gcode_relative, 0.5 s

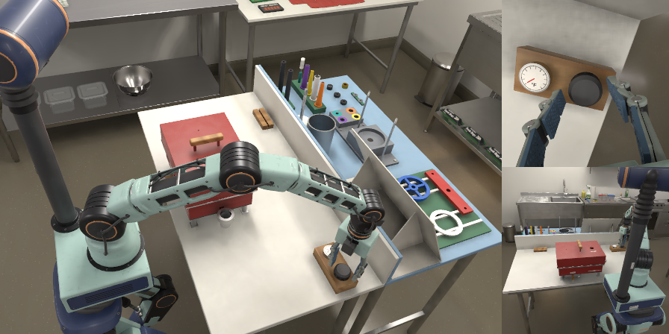R 638 -217 871, 0 0 -100, 49 -87 0, 66. Base. Camera 68 -723 1940, 30 65 -70, 93 -37 6

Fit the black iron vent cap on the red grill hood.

G91 G1 X0.0 Y0.0 Z-9.7 A-0.4 B-0.2 C0.0 S22.6
